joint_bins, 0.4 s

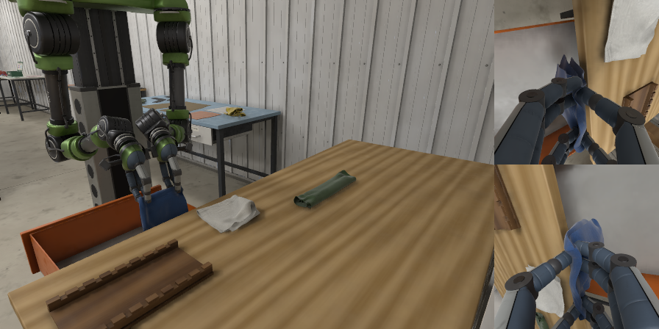R joints -8 -17 131 -19 -46 -162, 505 -202 914, 49 -5 -87, -86 9 -49, 0, tips 0 -12 145, 12 5 147, -12 4 147. L joints -48 4 110 -40 -56 -141, 513 -110 915, 48 -11 -87, 85 -19 49, 0, tips 0 8 144, 12 -2 146, -12 -4 147. Torso joints 598. Base. Camera 1226 -561 1279, -65 68 -34, 73 69 -1

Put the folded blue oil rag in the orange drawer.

129 125 113 120 149 139 0 128 128 128 128 128 128 128 128 128 129 125 114 116 143 144 0 128 128 128 128 128 128 128 128 128 128 128 128 128
